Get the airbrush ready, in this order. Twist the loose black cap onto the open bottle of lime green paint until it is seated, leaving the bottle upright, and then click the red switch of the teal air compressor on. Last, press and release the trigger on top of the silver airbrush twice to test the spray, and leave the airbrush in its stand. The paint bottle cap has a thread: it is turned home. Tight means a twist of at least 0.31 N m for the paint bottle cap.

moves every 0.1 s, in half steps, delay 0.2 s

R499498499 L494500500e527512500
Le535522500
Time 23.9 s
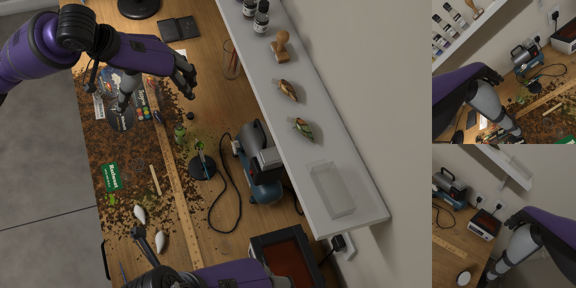C559 R513765311500600500596500529168t526481716i537682718m507683719r478684713l451681680e509706183 L461777452499600501404499471168t526519716i537317718m507317719r478316713l451319680e331775457

Li502500500m501500500r500518502l500504502
R496500499 Li503500500m502500500r501573489l503539511
L493498499i504500500m503500500r503603448l510593493
Lm503500500r504587407l513606444
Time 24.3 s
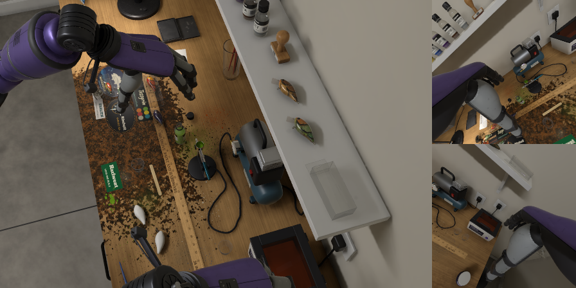C559 R513765311500600500596500529168t526482716i537682718m507683719r478684713l451681680e509706183 L461777452499600501404499471168t526519716i539318718m508317719r478344714l452330685e332776456

Lr503539419l508566416
Lr502507457l502517439
hold
Lr501500497l501500497
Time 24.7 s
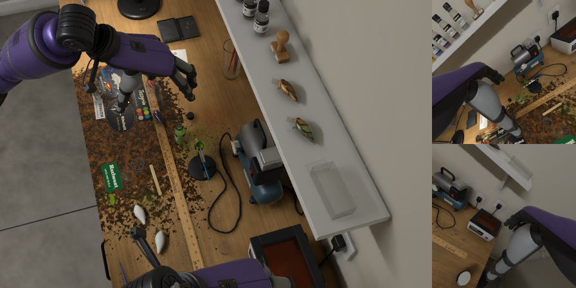C559 R513765311500600500596500529168t526481716i537682718m507683719r478684713l451681680e509706183 L461777452499600501404500471168t526519716i541318718m511317719r482430619l462433612e332776456

Ll501500497
Ri501500500m501500500r500482502l500496502 Ll501500497
Ri503500500m502500500r501428488l503461511 Ll501500497
Ri504500500m503500500r503397448l510407492 Ll501500497
Rm503500500r504413407l513394444
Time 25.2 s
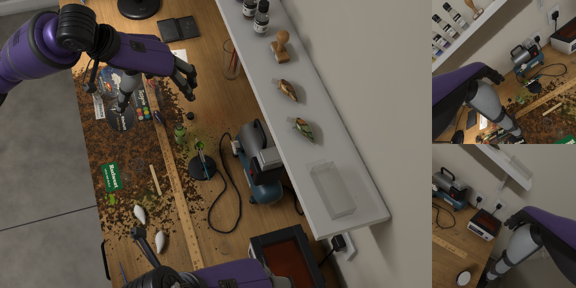C559 R513765311500600500596500529168t526482716i537682718m507683719r478672714l451677682e509706183 L461777452499600501404500471168t526519716i541318718m511317719r483430616l462432607e332776456

Rr503461420l509433421
Rr502493458l502481438
Rl500501476
Rt500501500i501498501m500499500r501500496l501502490 Lt500499500i500502501m500501500
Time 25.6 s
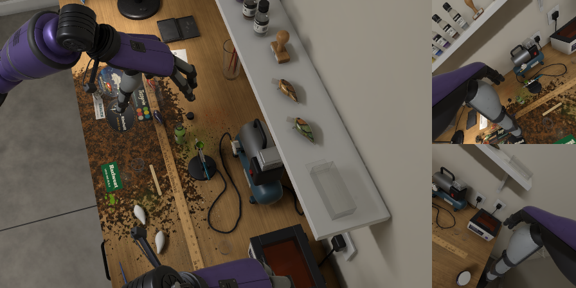C559 R513765311500600500596500529168t526481716i541682718m511683719r482570622l463565622e509706183 L461777452499600501404500471168t526519716i541318718m511317719r483430616l463432605e332776456

R496500504504500501500t500509502i501488501m500491500 L500512503500502497500t500491502i500512501m500509500
R491502513513500504500t500514502i500485501m500488500 L509526505501504493500t500486502i500515501m500512500
R488506522523498507500t500514501m500488500 L519546506502506489500t500486501m500512500e521568486
R487508529530498508500i500490499m500488500l500500499 L527558506502508486500i501510499m500512500e526590480
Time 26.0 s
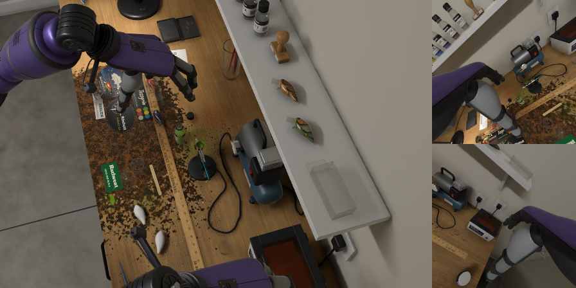C559 R513765312499600502596500529164t526486717i542673720m511678719r483570616l463568605e510707183 L462778452501600501404501472164t526515717i541327720m511322719r483430616l463432605e331779456

R487510532533498511500i500489500m500488500 L530568506502510486500t500496500i500511500m500512500
R483512536535498513500i500488500m500488500 L529570507501508490500i500512500m500512500
R483512539537498512500t500502498i500487500m500488500 L522560509503504494500t500497498i500513500m500512500
R483514539539498514500t500510500i500488500m500488500e525588463 L513546504503502497500t500491499i500512500m500512500
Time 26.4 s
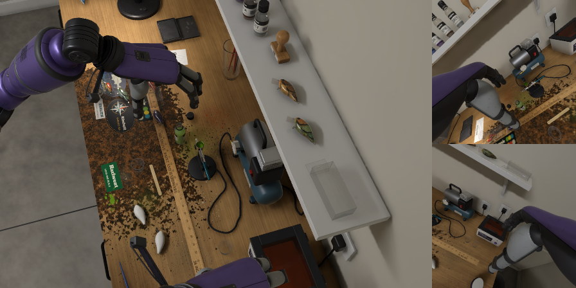C559 R510767320493597523595500530135t526498719i541659719m511662719r483570615l463568604e514718176 L469791454511599502403512478136t527502719i541341719m511338719r483430616l463432605e332799450

R485516538539498514500t500512500i500488500m500488500 L506530500t500489500i500512500m500512500
R483514539539498514500t500511500i500488500m500488500 Lt500489500i500512500m500512500
R483516539539500514500t500511500i500488500m500488500 Lt500488500i500512500m500512500
R483518539539500514500t500511500i500488500m500488500 Lt500489500i500512500m500512500
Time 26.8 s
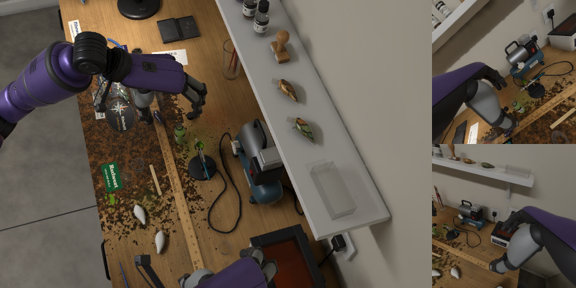C559 R506769331484586548595500532110t526508718i541643719m511647719r483570615l463568604e519734169 L473800455514599502403514480111t527493718i541357719m511353719r483430616l463432605e331804448

R483520539539498514500t500511500i500495500m500488500 Lt500489500i500512500m500512500
R484520542539498514500t500511500i500495500m500495500e503620481 Lt500489500i500512500m500512500
R484520542540498515500t500511500i500497500m500495500e496624486 Lt500489500i500512500m500512500
R481520542540500515500t500511500e491632492 Lt500489500i500505500m500512500
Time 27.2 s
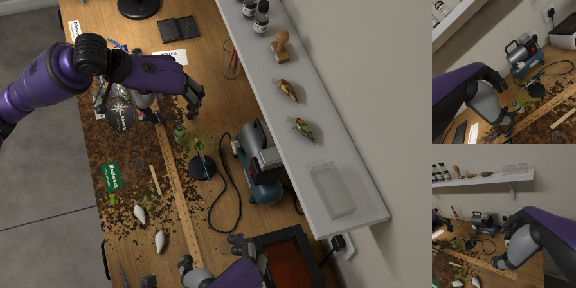C559 R503772341476569569594500533084t526521718i541631719m511631719r483570615l463568604e520755166 L473800455514599503403514480082t527479718i541373719m511369719r483430616l463432605e331804448

R481522542540500515500t500501500m500498500 Lt500489500i500504500m500505500
R482522543539500514500t500509499i500494499m500494499r499501497l500501497 Lt500489500m500504500
R484522545539500514500t500505500i500499500m500499500r499500500l501500500 Lt500488500
R482522546540500515500e454650521 Lt500498500i500502500r499500499
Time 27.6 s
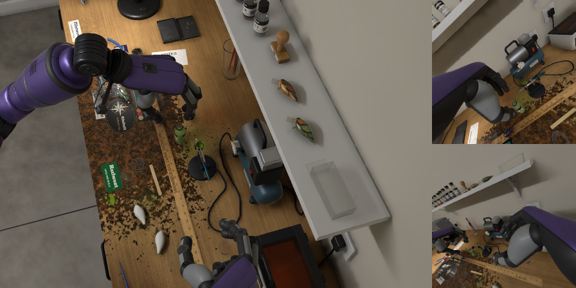C559 R499775351469545584594500535071t526530718i541628719m511628719r483570615l463568604e518781167 L473800455514599503403514480058t527465718i541381719m511381719r483430616l463432605e331804448

R482524546539500517500r500500502l501500502e447642525 Lt500491498i500506499m500506498r499499496l500499497
R482522543538502515500e435644533 Lt500499500i500501500m501500500r500499500l500500499
R483518539533502514500i500501500e430636536 Lt500491499i500503499m500503499r500499498l500500498
R486516530526502510500e434614534 Lt499501501i500497500m500497501r500500502l501501502
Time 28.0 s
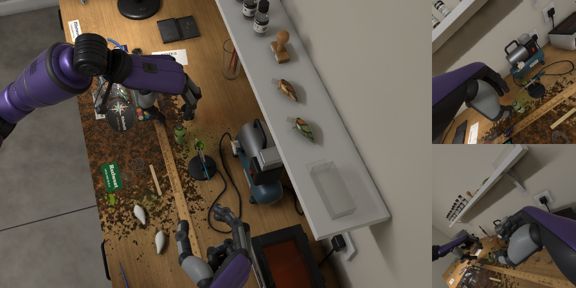C559 R496777362463518591593500537064t527536718i541627719m511627719r482570615l463568604e508808172 L473800455513599503403514480044t527456717i541386719m511385718r482430614l463431603e331803448

R492510517517504508500e447580525 Lt499499500
R495504506 Li500497501
R497500500
hold
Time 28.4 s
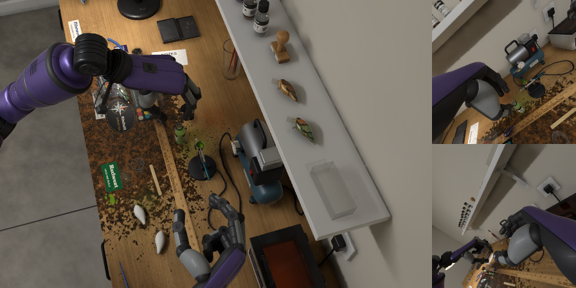C559 R494779368463501593593499537065t527536718i541628719m511627719r483571616l463569605e498824176 L473800456513599503403514480044t526454717i541383719m511383719r483430615l463432604e331803448

hold
hold
R496498499
R493496499 L494496497
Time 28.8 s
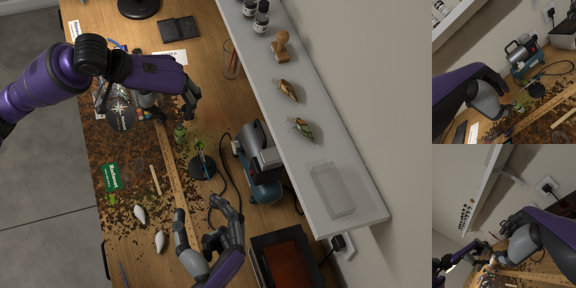C559 R494779368464500593593500536065t527536718i541628719m511627719r483571616l463569605e498825177 L473800456513599503403514480044t526453717i541383720m511383719r483430616l463432605e331803448

hold
L494498497
hold
hold
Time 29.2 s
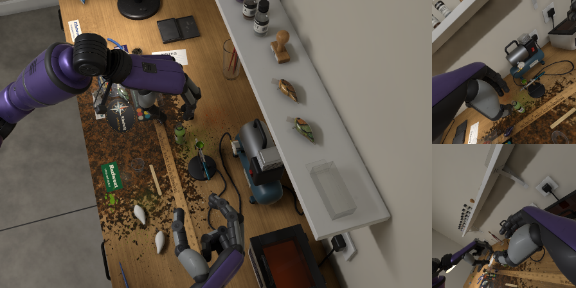C559 R493779368464500593593500536065t527536718i541628719m511627719r483571616l463569605e498825177 L472800455514599503403514480044t526453717i541383720m511383719r483430616l463432605e331803448

L500516500t500498500i500502500m500502500
L504532501t501497500r500500499l500500499
L504542501t500498500r499500500l500499500
L503540500t500496499i500503499m500502499r500500499l500500499
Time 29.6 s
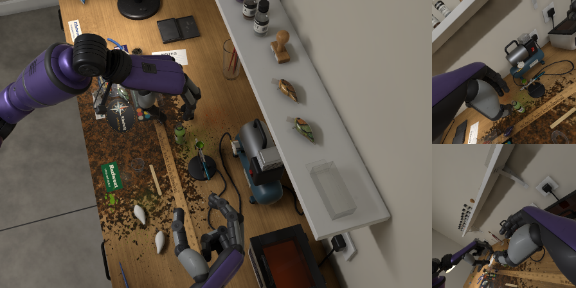C559 R493779368464500593593500536065t527536718i541628719m511627719r483571616l463569605e498825177 L473802455514599503403514480043t526452717i541384720m511384719r483430616l463432604e331805447

L501534499t500500501i500501500m500501500r500500501l501500500
L501530499l501500500
L500528500t500502501m500499501
L500526500
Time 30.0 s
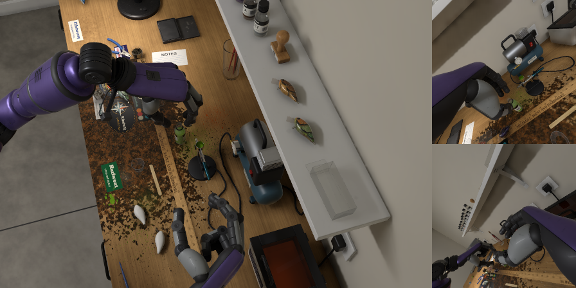C559 R493779368464500593593500536065t527536718i541628719m511627719r483571616l463569605e498825177 L474810456513599502403514480038t526450717i541386719m511386719r483430615l463432604e329810445

L499514499
hold
hold
Lt500495500i500505500m500505500
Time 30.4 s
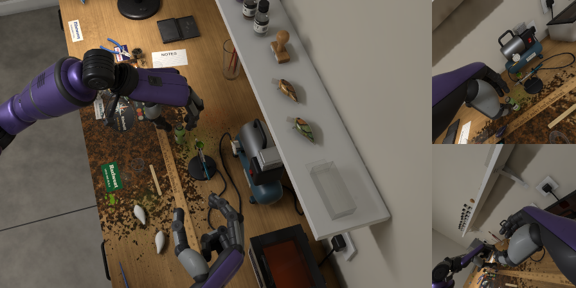C559 R493779368464500593593500536065t527536718i541628719m511627719r483571616l463569605e498825177 L475815456514599502403514480040t526451718i541385720m511385719r483430616l463432604e329812444

L497498500t500494500i500506500
Lt500494500i500506500m500506500
Lt500495500i500506500m500506500
Lt500495500i500506500m500505500
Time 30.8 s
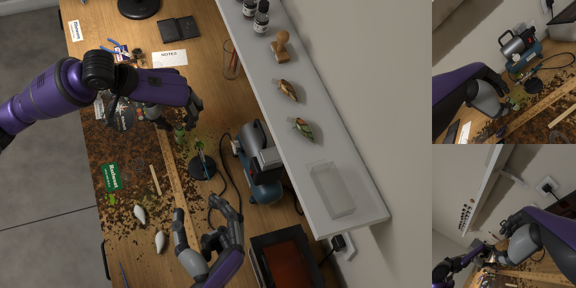C559 R493779368464500593593500536065t527536718i541628719m511627719r483571616l463569605e498825177 L475815456514599503403514480031t526447718i541390720m511389719r483430616l463432604e329812444

Lt500495500i500506500m500506500
Lt500495500i500506500m500506500
Lt500495500i500506500m500506500
Lt500495500i500506500m500506500
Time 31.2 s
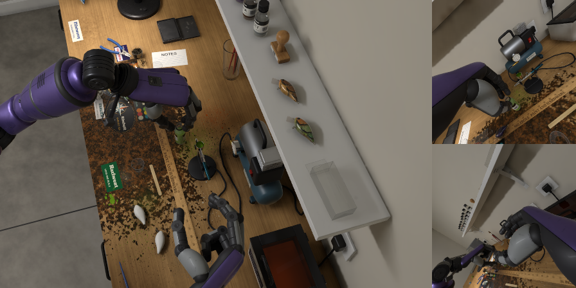C559 R493779368464500593593500536065t527536718i541628719m511627719r483571616l463569605e498825177 L475815456514599503403514480018t527441718i541397720m511396720r483430616l463432604e329812444

Lt500495500i500506500m500506500
Lt500498499i500502499m500501499
Lt500492497i499503498m500503498r500500498l500500498
Lt501486495i498505497m500505496r500500495l501500495
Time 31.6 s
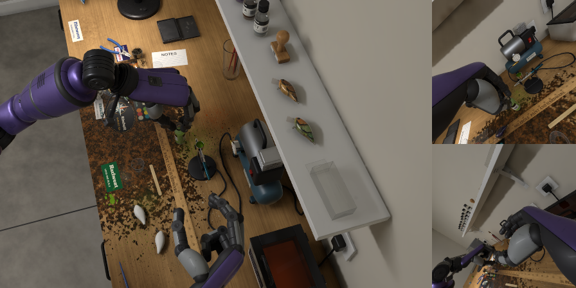C559 R493779368464500593593500536065t527536718i541628719m511627719r483571616l463569605e498825177 L475815456514599503403514480008t527437719i542403720m511402720r483430616l463432604e329812444

Lt501482494i498508497m500508496r500500495
Lt501484495r500500495l501499496
Lr500499495l501499496
Lr500499495l501499496
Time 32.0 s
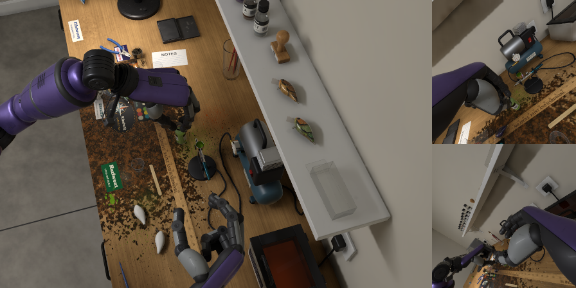C559 R493779368464500593593500536065t527536718i541628719m511627719r483571616l463569605e498825177 L475815456514599503403514480006t527435717i541404719m511402719r483430611l463431600e329812444

Lr500499495l501499496
Lr500499495l500499496
L496494499
L494476497r499499495l500499496
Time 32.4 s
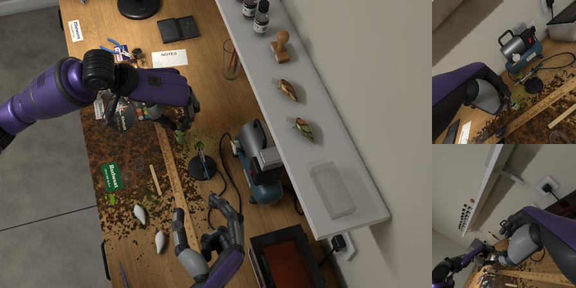C559 R493779368464500593593500536065t527536718i541628719m511627719r483571616l463569605e498825177 L475815456514599503403514480006t527435717i541404719m511402719r483429604l463429594e329812444

L491454498
L488434495r499498497l500499497
L485426492l500498498
L486418479499504501500r500497498
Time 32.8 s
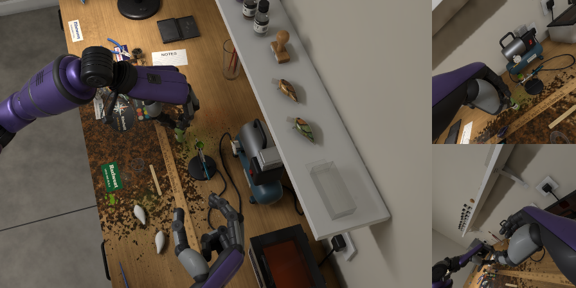C559 R493779368464500593593500536065t527536718i541628719m511627719r483571616l463569605e498825177 L474809456514599503403514480006t527435717i541404719m511402719r483429600l462428590e330807446

L490414464500508500500e541446526
L500426438500514500500e544450523
L509444416499520499500e549460517
L515456409499524499500e560474511
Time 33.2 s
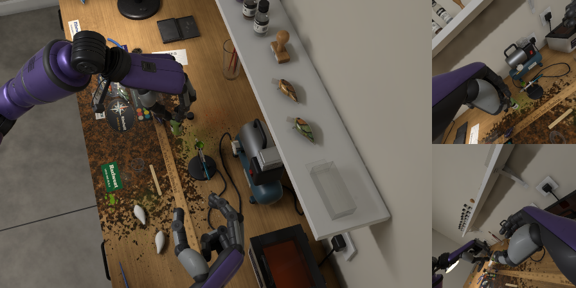C559 R493779368464500593593500536065t527536718i541628719m511627719r483571616l463569605e498825177 L472792450513599503402514484006t527435717i541404719m511402719r483426598l462427589e334797451

L518458406497526497500
L519458404497526497500
L518458403496524496500
L518458403496524496500
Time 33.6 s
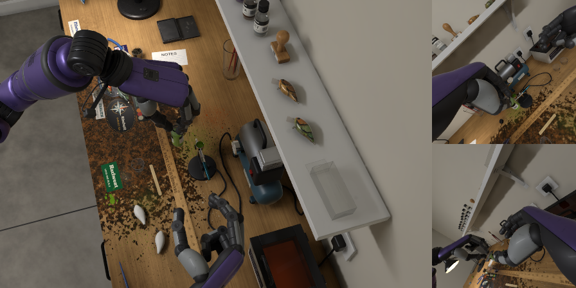C559 R493779368464500593593500536065t527536718i541628719m511627719r483571616l463569605e497826177 L476782430512599501401512501006t527435717i541404719m511402719r483426598l462427589e345790454

L519458404496526496500
L521458403496526496500e605514482
L521458403496524496500e605512479
L520460407496524496500e602506477
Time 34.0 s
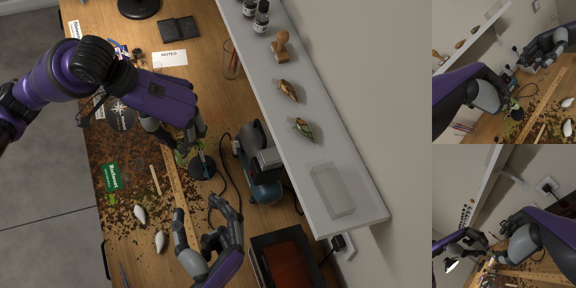C559 R493779368464500593593500536065t527536718i541628719m511627719r483571616l463569605e497825177 L480774410512599499402512519006t527435717i541404719m511402719r483426598l462427589e362788453

L517462416497522497500e595504476
L512470433497518497500
L509478451496512499500
L504488474494506497500
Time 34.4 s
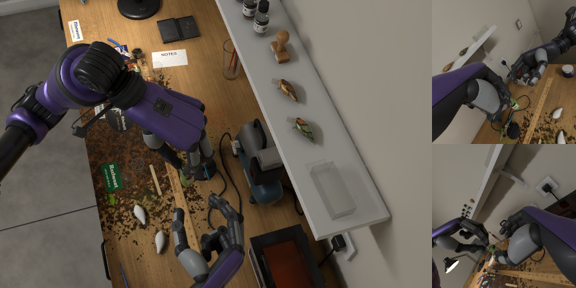C559 R493779368464500593593500536065t527536718i541628719m511627719r483571616l463569605e497825177 L485766391512599497407512534006t527435717i541404719m511402719r483426598l462427589e380786449

hold
hold
hold
R491500516t500505500i500496500m500496500 L499496499499500504500e518496495
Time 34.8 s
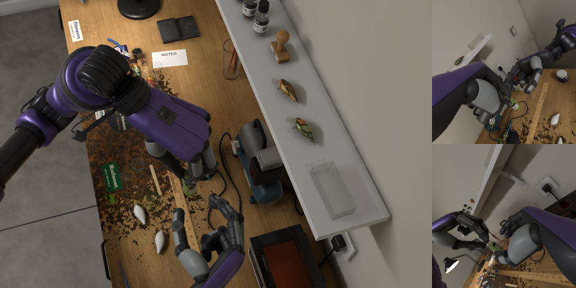C559 R493779368464500593593500536065t527536718i541628719m511627719r483571616l463569605e498825177 L486764387512599495408513538006t527435717i541404719m511402719r483426598l462427589e383786448

R486500533t500506500i500495500m500495500 L501496499499500510500e524480497
R482500546i500495500 L500496500499500507500
R482500546i500499500m500499500l500500499
R482498541t500508498i500496499m500496499r500500496l500500497e491500543 L496496499499500499500
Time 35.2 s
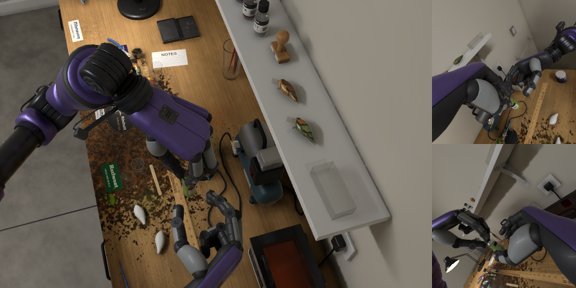C559 R492779373463500593593500537056t527541718i541624719m511623719r483571616l463569605e496826183 L486764387508600495408509538006t527435717i541404719m511402719r483426598l462427589e384783449

R482498535t500502500i500499500m500499500r500500499l500500499e493496537 L496496499
R486498530t500507499i500496500m500496499r500500497l501500497
R487498526t499496501i500500501m500501501r500500502l501500502
R489498515r500500502
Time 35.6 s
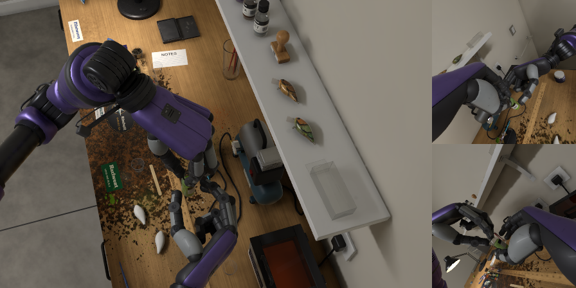C559 R489779382463500593593500537049t527546717i541621719m511621719r483570614l462569603e494826192 L486764387507600494408509538006t527435717i541404719m511402719r483426598l462427589e384783449

hold
R499498499
Rt500505500i500495500m500495500
Ri500494500
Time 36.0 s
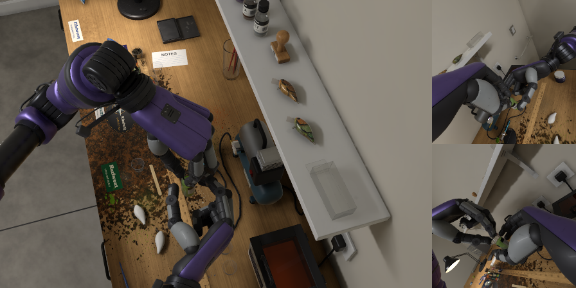C559 R487779384464500593593500536051t526543718i541620720m511621720r483570615l463569604e493826194 L486764387508600494408509538006t527435717i541404719m511402719r483426598l462427589e384783449

Rt500506500i500494500m500494500
Rt500505500i500493500m500494500
Rt500504500i500494500m500494500
Rt500504500i500493500m500494500
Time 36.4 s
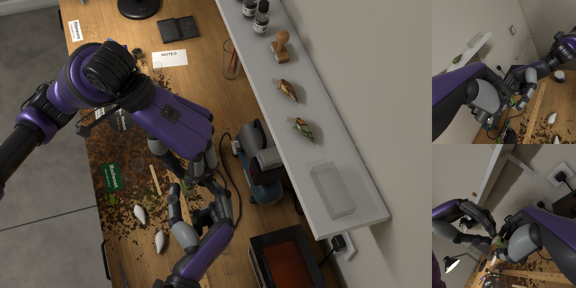C559 R487779385464500593593500536040t526549718i541614720m511615720r483570616l463569604e493826194 L486764387508600494408509538006t527435717i541404719m511402719r483426598l462427589e384783449

Rt500504500i500493500m500494500
Rt500500499i500499500m500494500
Rt500502499i500497499m500499499
Rt501514496i499492497m500496497r500500497l500500498
